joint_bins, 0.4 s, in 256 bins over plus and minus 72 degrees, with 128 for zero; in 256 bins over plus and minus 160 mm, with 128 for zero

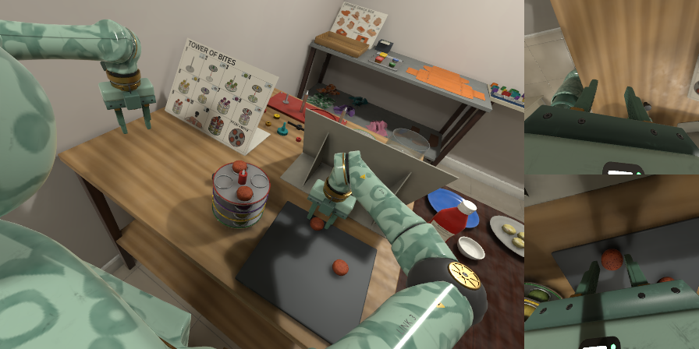R joints 95 45 -92 81 -123 100 16, 571 -294 43, 0 0 -100, -18 -98 0, 45. L joints 120 47 -104 94 138 -109 -45, 529 263 179, 0 1 -100, 81 -59 0, 49. Torso joints 274. Base. Camera 98 -188 605, 70 13 -70, 34 -93 16

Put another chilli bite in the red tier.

126 127 128 127 128 125 129 104 128 128 128 128 128 128 128 113 128 128 128 128
